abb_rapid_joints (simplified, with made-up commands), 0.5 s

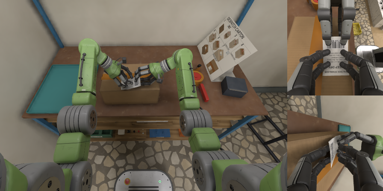R joints -2 21 38 48 102 -125 -32, 592 29 180, -5 84 -55, -3 55 84, 18, tips 18 -18 147, 18 16 146, -18 15 147, -18 -17 146. L joints 3 11 73 22 83 -131 55, 591 84 170, 2 -57 -82, -100 -2 0, 25, tips 18 21 147, 18 -20 146, -18 -20 146, -18 21 146. Torso joints 650. Base. Head 0 55. Camera 103 0 726, 57 0 -82, 0 -100 0
T_ROB_R: MoveAbsJ [-1.8,20.8,38.0,48.4,102.5,-125.4,-32.3], v10, fine, tool0;
T_ROB_R: g_MoveTo 17.7;
T_ROB_R: Set_thumb [18.4,-17.5,146.6];
T_ROB_R: Set_index [18.4,16.1,146.0];
T_ROB_R: Set_middle [-18.4,15.3,146.7];
T_ROB_R: Set_ring [-18.4,-17.2,146.2];
T_ROB_L: MoveAbsJ [3.2,11.2,72.6,22.0,83.2,-130.6,54.7], v10, fine, tool0;
T_ROB_L: g_MoveTo 24.7;
T_ROB_L: Set_thumb [18.5,20.6,146.7];
T_ROB_L: Set_index [18.4,-20.1,146.3];
T_ROB_L: Set_middle [-18.4,-19.8,146.0];
T_ROB_L: Set_ring [-18.4,20.5,145.7];
Set_torso [650.3];
Set_base [0.0,0.0,0.0];
Set_head [-0.1,55.0];

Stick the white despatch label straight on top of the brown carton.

T_ROB_R: MoveAbsJ [-1.7,21.2,37.7,48.0,102.5,-125.5,-32.4], v10, fine, tool0;
T_ROB_R: g_MoveTo 39.8;
T_ROB_R: Set_thumb [18.3,-31.6,145.0];
T_ROB_R: Set_index [18.4,20.1,145.3];
T_ROB_R: Set_middle [-18.4,20.1,145.2];
T_ROB_R: Set_ring [-18.4,-29.1,145.4];
T_ROB_L: MoveAbsJ [3.2,11.1,71.3,22.3,82.7,-129.6,53.7], v20, fine, tool0;
T_ROB_L: Set_thumb [18.5,20.7,146.7];
T_ROB_L: Set_index [18.4,-20.2,146.3];
T_ROB_L: Set_middle [-18.4,-21.3,147.3];
T_ROB_L: Set_ring [-18.4,20.5,148.0];
Set_base [0.0,0.1,0.0];
